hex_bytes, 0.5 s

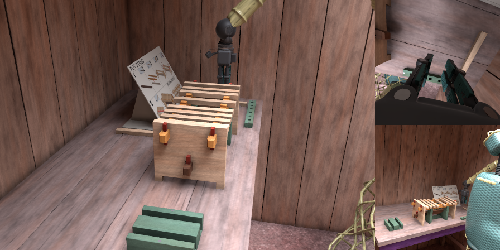R 164 468 1550, 1 100 -1, 24 1 97, 31. Base. Camera 621, 0 40 92, 100 0 0

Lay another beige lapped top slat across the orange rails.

800CDBB537F981381BB83800800800
